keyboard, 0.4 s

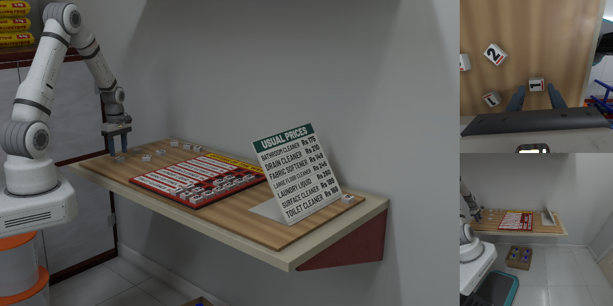R -445 586 1823, 0 100 0, -64 0 -77, 47. Base. Camera 1501, 0 31 95, 100 1 0

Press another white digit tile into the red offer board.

> f10
